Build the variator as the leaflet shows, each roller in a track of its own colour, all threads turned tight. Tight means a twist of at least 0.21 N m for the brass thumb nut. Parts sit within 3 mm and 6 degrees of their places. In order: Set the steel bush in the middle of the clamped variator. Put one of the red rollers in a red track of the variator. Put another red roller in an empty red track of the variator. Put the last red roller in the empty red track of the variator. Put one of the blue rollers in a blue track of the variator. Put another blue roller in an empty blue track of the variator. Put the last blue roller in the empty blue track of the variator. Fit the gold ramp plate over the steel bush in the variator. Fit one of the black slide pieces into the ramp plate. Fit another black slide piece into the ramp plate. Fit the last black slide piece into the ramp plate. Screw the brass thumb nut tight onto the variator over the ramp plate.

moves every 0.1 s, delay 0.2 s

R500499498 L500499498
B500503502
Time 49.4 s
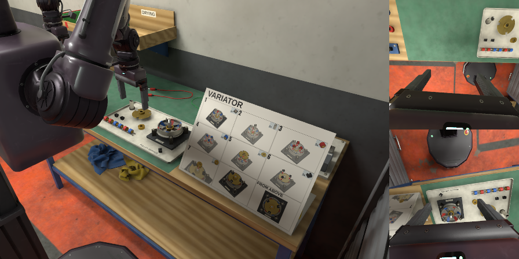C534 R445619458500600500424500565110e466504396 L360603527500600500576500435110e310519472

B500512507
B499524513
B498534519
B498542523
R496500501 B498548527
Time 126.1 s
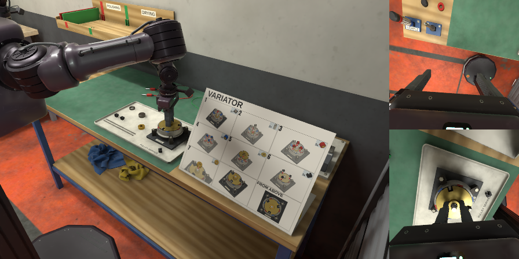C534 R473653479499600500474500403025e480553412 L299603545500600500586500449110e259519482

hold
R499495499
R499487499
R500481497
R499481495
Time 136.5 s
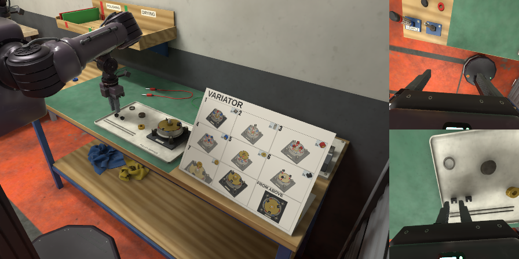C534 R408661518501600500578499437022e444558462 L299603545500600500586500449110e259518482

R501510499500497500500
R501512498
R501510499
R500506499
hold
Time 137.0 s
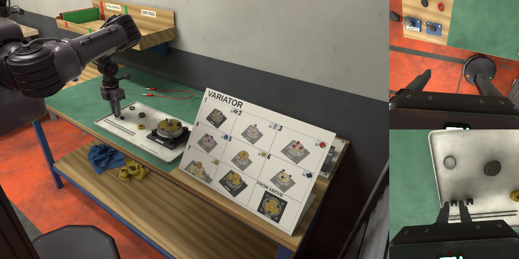C534 R408665518501600499580499439022e443560462 L299603545500600500586500449110e259518482

hold
R500499498500500500478
hold
hold
hold
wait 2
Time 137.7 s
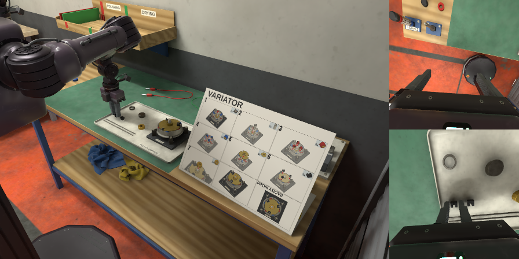C534 R408666518501600499579499439022e443561462 L299603545500600500586500449110e259518482

hold
hold
R501490499501501500500
R503479498501504500500
R511469494500516500500
R519464488500528501500e520484485
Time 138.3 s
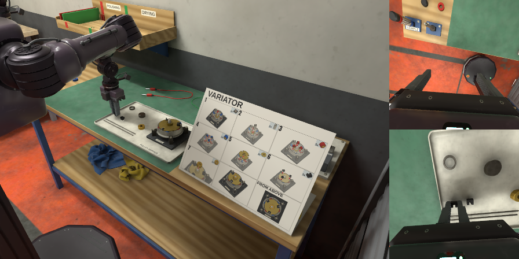C534 R408664518501600500579500438015e443560462 L299603545500600500586500449110e259518482

R529467484500536501500
R535474481499540500500
R539481480499541500500e524488476
R540486479500541500500e523488474
R541490478500541500500e523492472
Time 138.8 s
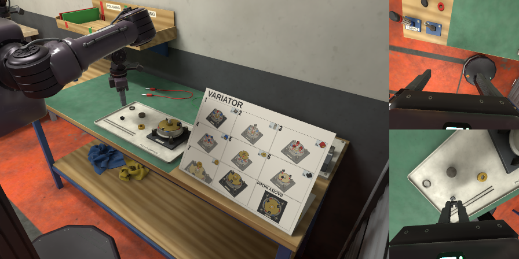C534 R423647511500600500529500404015e456553452 L299603545500600500586500449110e259519482

R542493477499541500500e520494473
R543495477499541500500e519499473
R543498478500541500500e519503471
R542501477500541500500
R542503477500540499500e514503473
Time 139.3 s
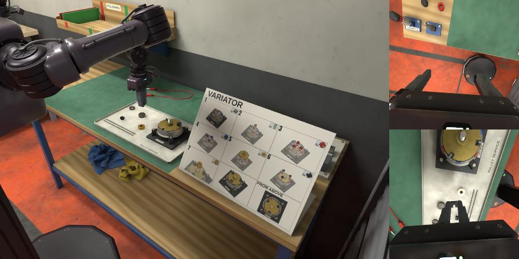C534 R446643500500600500453500412015e469549436 L299603545500600500586500449110e259519482

R540506479500535499500e510501478
R535508482500528500500e508503481
R525510486500517500500
R515510491500507500500
R507506496500502500500
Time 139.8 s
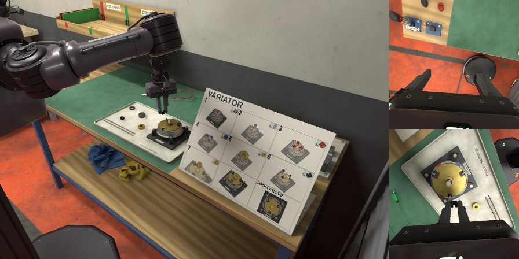C534 R467646489499600500409499458015e477551421 L299603545500600500586500449110e259519482

hold
hold
R499499499
hold
hold
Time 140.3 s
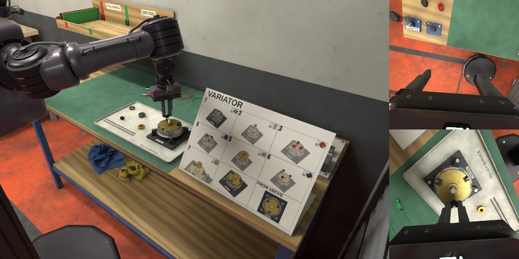C534 R470649488500600500408500461015e478552419 L299603545500600500586500449110e259519482

hold
hold
R499500500
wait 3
R500501498
R500503498
R500504498
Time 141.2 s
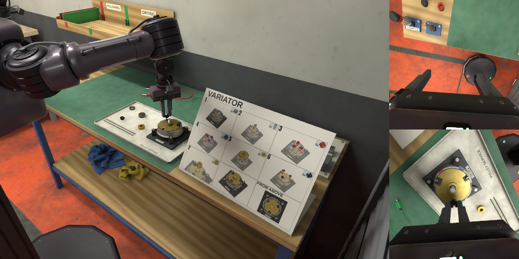C534 R469649488499600500408500461015e478553419 L299603545500600500586500449110e259519482

R500504499
R500504499
R500504500
R500504499
R500504499
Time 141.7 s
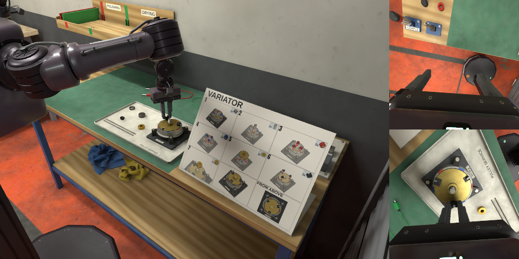C534 R469651488499600500408499461015e478554420 L299603545500600500586500449110e259519482

hold
hold
hold
R500500499500500500510
R500500499500500500507
hold
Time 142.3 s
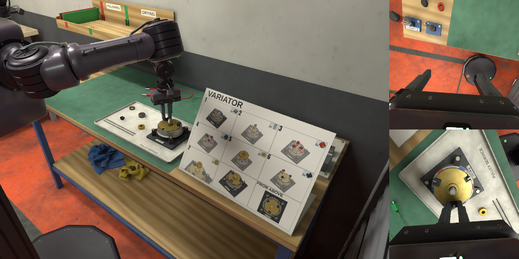C534 R469653488499600500408499461015e478554420 L299603545500600500586500449110e259519482

hold
R500495498
R500488498
R494486501500497500500
R485490506500492500500
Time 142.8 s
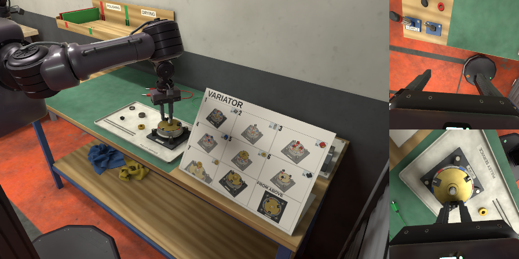C534 R470652488499600500408499461022e478554420 L299603545500600500586500449110e259519482

R476495510500481500500
R470500513500468500500e490493522
R466503514500460500500e487492526
R465504515500457500500e485494528
R465505515500456500500e484497528
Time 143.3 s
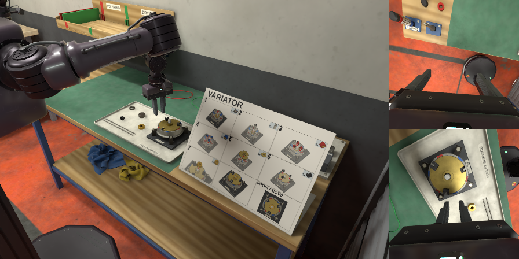C534 R460648492500600500423499436022e475551425 L299603545500600500586500449110e259519482

R465506514500456500500e482496528
R465507514501456501500e480497528
R465507515501456501500e478498528
R466509514500456500500e476499528
R466509514500456500500e474498527
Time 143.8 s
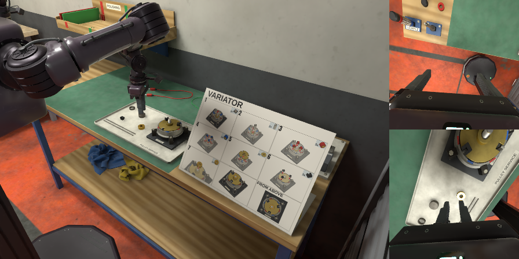C534 R440652501500600499496499400022e466548440 L299603545500600500586500449110e259519482

R467510514501459501500e473499525
R469510513501463500500
R475511510500472500500
R482511507500485500500
R490508504501495500500
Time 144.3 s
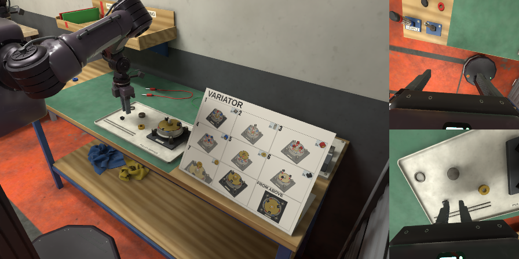C534 R422657509501600499569499427022e452547454 L299603545500600500586500449110e259519482

R497503501501499501500
hold
R500499498500500500500
hold
hold
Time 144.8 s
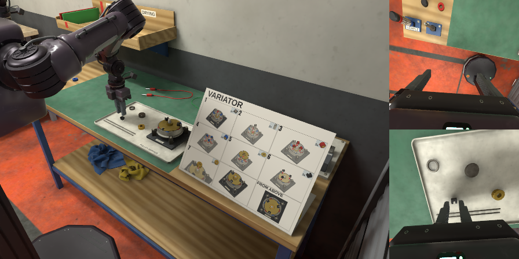C534 R416661512500600500578500438022e447549457 L299603545500600500586500449110e259519482

R501505499500499500500
R501511499500498500500
R500513499
R500510499
R500505498e502510501
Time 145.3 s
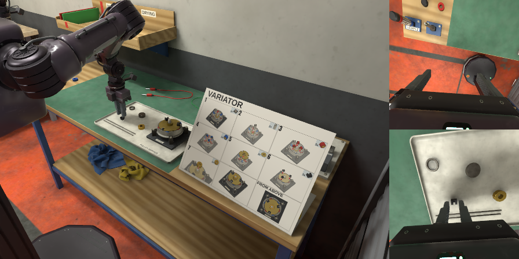C534 R416663512500600499579499439022e447551458 L299603545500600500586500449110e259519482

Re502506500
hold
R500499499501500500478
hold
R501499499500500500500
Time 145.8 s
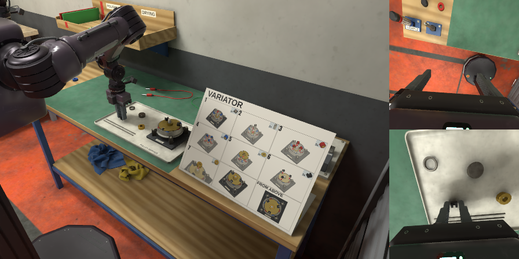C534 R416666512500600499580499439022e447554459 L299603545500600500586500449110e259519482

hold
R500500498
hold
hold
hold
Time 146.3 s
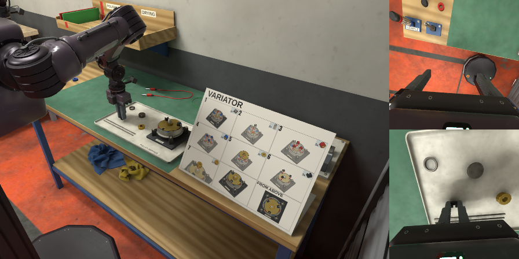C534 R416666512500600500580500439015e447554459 L299603545500600500586500449110e259519482

hold
R501490498
R504480496
R516469488
R528464477
R539468468
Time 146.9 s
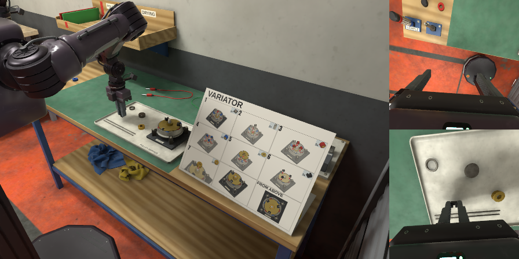C534 R418661511500600500580500440015e449551457 L299603545500600500586500449110e259519482

R546476462
R549483460e534494454
R549488460e535506450
R549493460e531512449
R550496460e525514450
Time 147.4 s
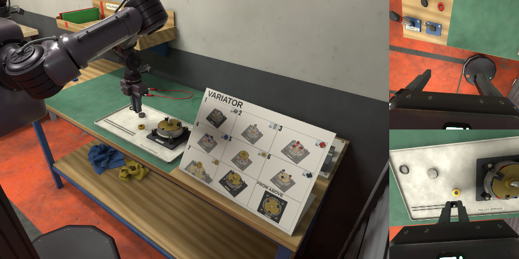C534 R441647493500600500580500439015e466541436 L299603545500600500586500449110e259519482

R546500463
R539504468
R526508478
R515509488
R506506494
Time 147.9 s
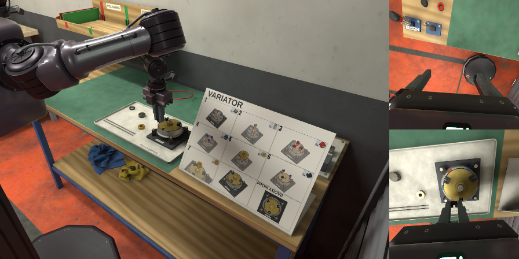C534 R465647474500600500580500439015e479547409 L299603545500600500586500449110e259519482

hold
hold
hold
R500501499
R499502500
R499503500e501508503
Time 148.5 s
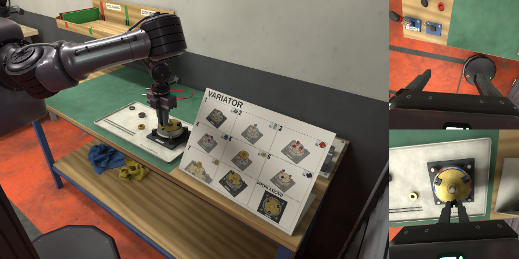C534 R468649472500600500580500439015e480548406 L299603545500600500586500449110e259519482

R500504499e502509500
R500504498e501506501
R499504498
R499504498
R500504499
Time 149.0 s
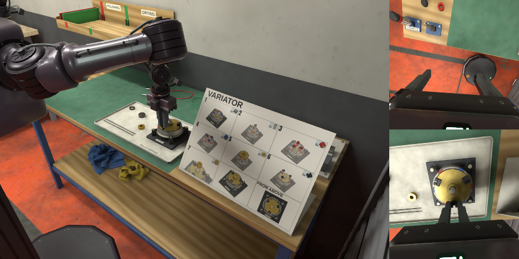C534 R468651472500600500580500439015e480551406 L299603545500600500586500449110e259519482

R500503499
hold
hold
R500499499500500500510
R500499499500500500507
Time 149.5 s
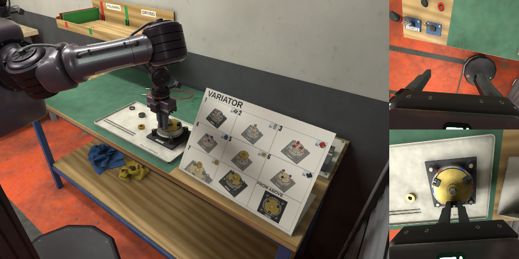C534 R467653472500600500580500439015e481552406 L299603545500600500586500449110e259519482

hold
hold
hold
hold
R500498499
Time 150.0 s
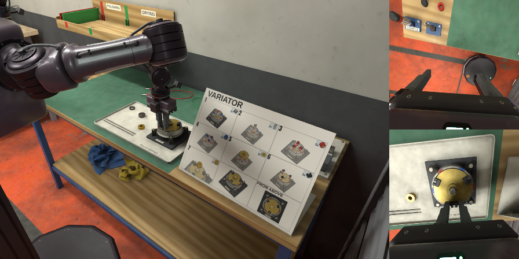C534 R467653472500600500580500439022e481552406 L299603545500600500586500449110e259519482

R499491499
R498482500500498500519
R493475505500492500500
R486475511500484500500
R475489521500476500500
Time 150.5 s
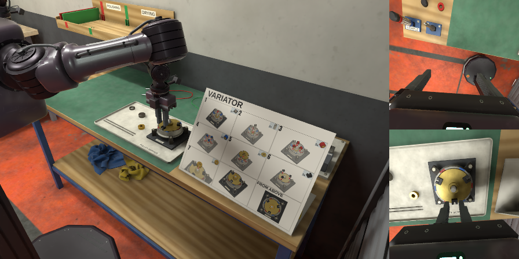C534 R467647472500600500581500442022e480550405 L299603545500600500586500449110e259519482

R466506528500471500500
R463519531500468500500e486499548
R464526530500468500500e483503549
R469529525500471500500
R475528520501476501500
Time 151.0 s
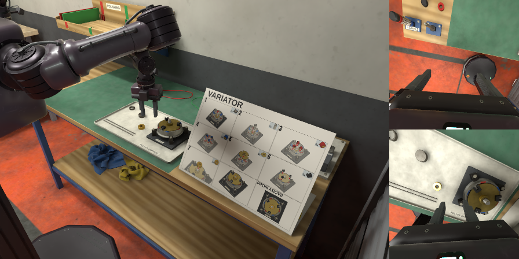C534 R451648486501600499599499489041e476547421 L299603545500600500586500449110e259519482

R484523512501485501500
R492516505501493500500
R497508502
hold
hold
